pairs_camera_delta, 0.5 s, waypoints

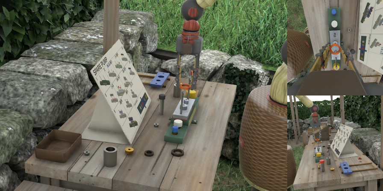R 161 -50 1818, -5 92 38, -96 -14 23, 42. Base. Camera 804, 5 -93 -38

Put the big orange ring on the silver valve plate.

position x=-3 y=+50 z=+21 rotation rx=+0.1 ry=+0.0 rz=+0.1 grip=-9 | base forward=+0 left=+0 turn_left=+0.0
